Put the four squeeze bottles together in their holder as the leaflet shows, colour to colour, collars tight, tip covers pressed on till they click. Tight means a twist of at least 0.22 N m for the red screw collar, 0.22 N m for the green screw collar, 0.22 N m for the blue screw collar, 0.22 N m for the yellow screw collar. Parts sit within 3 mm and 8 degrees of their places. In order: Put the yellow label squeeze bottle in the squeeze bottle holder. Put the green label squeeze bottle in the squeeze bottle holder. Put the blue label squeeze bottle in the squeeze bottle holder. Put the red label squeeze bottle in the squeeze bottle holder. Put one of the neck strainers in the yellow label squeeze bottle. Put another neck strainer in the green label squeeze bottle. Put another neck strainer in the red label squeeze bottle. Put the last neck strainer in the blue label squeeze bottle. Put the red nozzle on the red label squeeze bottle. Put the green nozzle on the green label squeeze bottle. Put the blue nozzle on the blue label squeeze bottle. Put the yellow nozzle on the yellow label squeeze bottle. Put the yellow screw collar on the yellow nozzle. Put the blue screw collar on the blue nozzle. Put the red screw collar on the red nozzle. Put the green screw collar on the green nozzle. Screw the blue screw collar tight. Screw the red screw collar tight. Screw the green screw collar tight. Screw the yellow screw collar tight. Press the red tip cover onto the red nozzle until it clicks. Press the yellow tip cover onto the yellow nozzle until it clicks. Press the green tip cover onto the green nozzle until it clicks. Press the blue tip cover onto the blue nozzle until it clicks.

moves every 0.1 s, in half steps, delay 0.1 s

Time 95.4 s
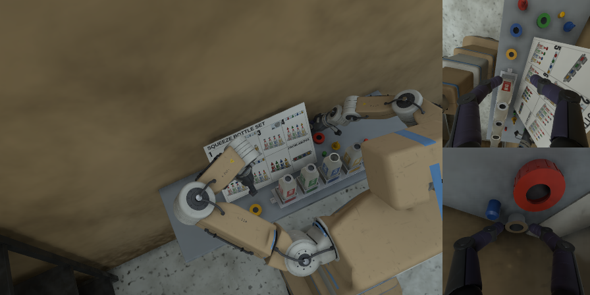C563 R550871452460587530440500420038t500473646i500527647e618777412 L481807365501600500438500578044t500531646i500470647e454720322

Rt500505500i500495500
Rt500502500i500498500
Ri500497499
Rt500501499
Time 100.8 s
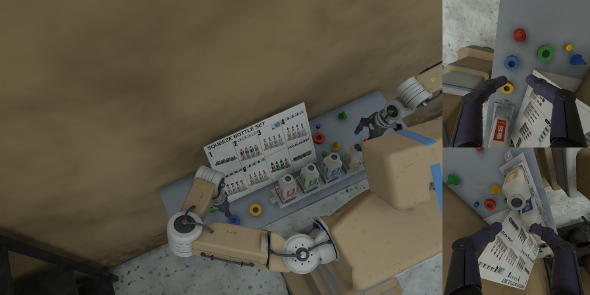C563 R586815408469595504488500401045t500469646i500531647e653727420 L456838351501600500438501578029t500524646i500478647e445740308

R598476547497500468500 L443578467e496548474
R598476547497500470500 L452572472e497542486
R592478544496500474500 L470560481
R581482539496500478500 L485544491
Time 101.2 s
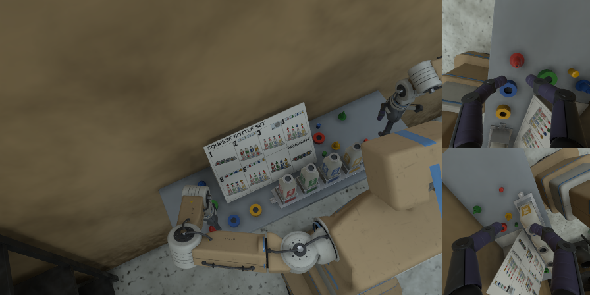C563 R607810418489599501488500401045t500469646i500531647e663721416 L445854345501600500438501578030t500524646i500477647e444751303

R562486530499500484500 L494522497
R544492520499500488500 L500510498500502502500
R523496510
R510500503
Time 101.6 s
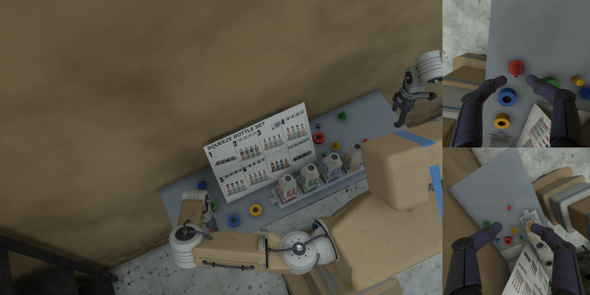C563 R618807424499600500488500401045t500469646i500531647e668720413 L443858345500600500439500579030t500524646i500477647e444754303

hold
hold
R500502498 L502504500
L502512500
L502530500
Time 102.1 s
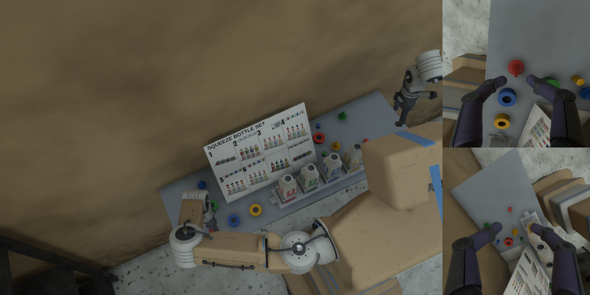C563 R618807424500600500488500401045t500469646i500531647e668719413 L443859345500600500439500579030t500524646i500477647e444754304

L502544498e503528508
L502544498
L500536498
L500524500
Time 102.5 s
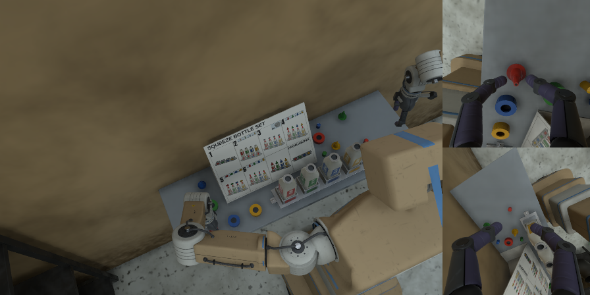C563 R618807424500600500488500401045t500469646i500531647e668720413 L443867345500600500439500579030t500524646i500477647e445759307

L502516498
hold
hold
hold
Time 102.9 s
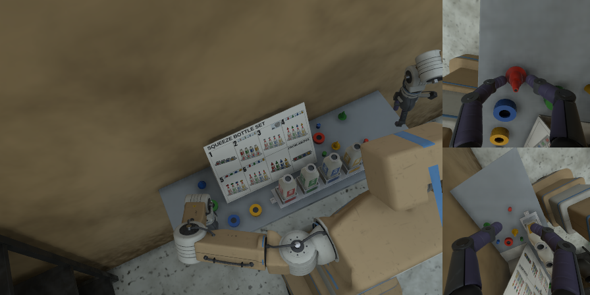C563 R618807424500600500488500401045t500469646i500531647e668720413 L443869345500600500439500579030t500524646i500477647e445761307

Lt500495500i500505500
hold
Lt500495500i500505500
Lt500495500i500505500
Lt500495500i500505500
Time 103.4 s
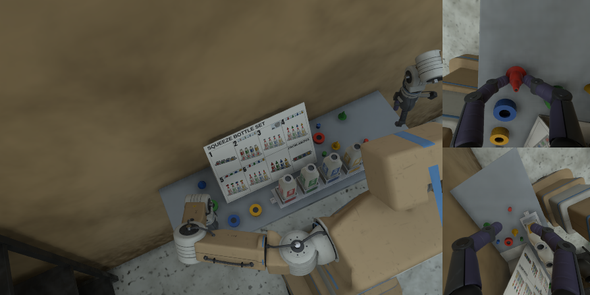C563 R618807424500600500488500401045t500469646i500531647e668720413 L443869345500600500439500579020t500518646i500482647e445760307

Lt500499499i500503499
Lt500496498i500508497
hold
Lt500494498
hold
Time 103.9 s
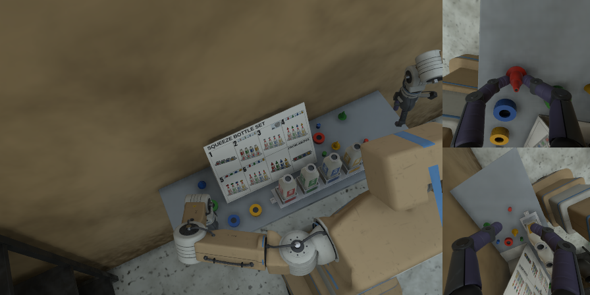C563 R618807424500600500488500401045t500469646i500531647e668720413 L443869345500600500439500579018t500518646i500483647e445760307

hold
Re498492504 L504482500e500482500
L514462503
L537446515
L560442525500498500500
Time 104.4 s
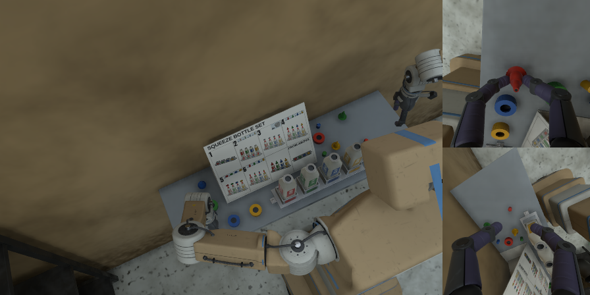C563 R618807424500600500488500401045t500469646i500531647e668719414 L445865345500600500439500579017t500517646i500483647e445757307

L577436533
L587438536
L591438538
L593438538e514468564
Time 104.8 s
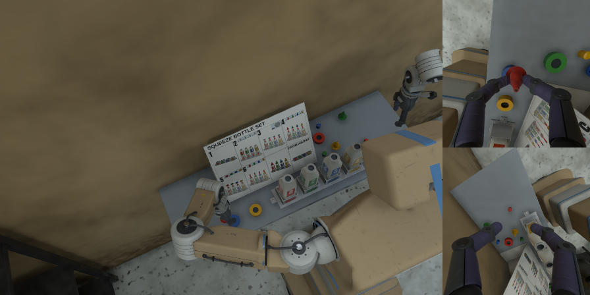C563 R618807424500600500488500401045t500469646i500531647e668719414 L459852352499600501438499579017t500517646i500483647e445753310

L595436541
L591440538
L593440540e535450579
L593440538e547442582
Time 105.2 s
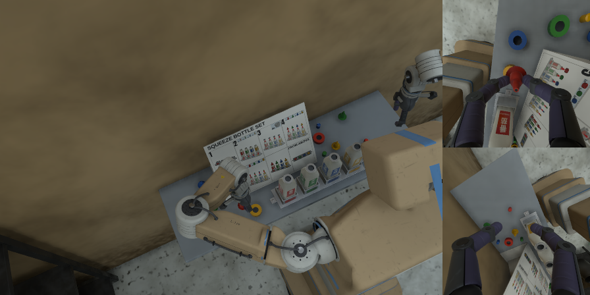C563 R618807424500600500488500401045t500469646i500531647e668719414 L478839360499600501438499579017t500517646i500483647e449746323

L593440538e557436579
L593440538e562440572
L593446538e566448566
L595452539e575446561
